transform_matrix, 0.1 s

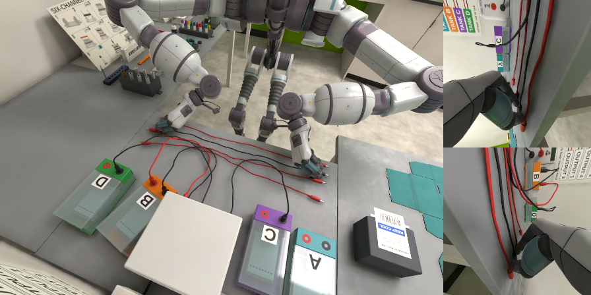R 681 -304 17, 4 -82 -57, 100 1 6, 6, tips 22 39 153, 24 76 155, 9 55 93. L 678 322 17, 6 82 -57, -100 2 -6, 5, tips 21 -40 153, 24 -77 154, 9 -54 93. Base. Camera 1173 101 632, -60 -17 -78, -33 94 4
right matrix: 0.039 0.998 0.043 0.681 0.574 0.013 -0.819 -0.304 -0.818 0.057 -0.573 0.017; gripper: 0.006; thumb: 0.022 0.039 0.153; index: 0.024 0.076 0.155; middle: 0.009 0.055 0.093
left matrix: 0.036 -0.998 0.055 0.678 -0.574 0.025 0.818 0.322 -0.818 -0.061 -0.572 0.017; gripper: 0.005; thumb: 0.021 -0.040 0.153; index: 0.024 -0.077 0.154; middle: 0.009 -0.054 0.093
base: 0.000 0.000 0.000

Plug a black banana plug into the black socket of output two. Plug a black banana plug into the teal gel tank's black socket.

right matrix: 0.040 0.998 0.044 0.681 0.575 0.013 -0.818 -0.304 -0.817 0.058 -0.573 0.017; index: 0.023 0.076 0.155; middle: 0.008 0.055 0.092
left matrix: 0.036 -0.998 0.056 0.678 -0.575 0.025 0.818 0.322 -0.818 -0.062 -0.572 0.016; gripper: 0.006; thumb: 0.022 -0.040 0.153; index: 0.024 -0.077 0.155; middle: 0.009 -0.055 0.092
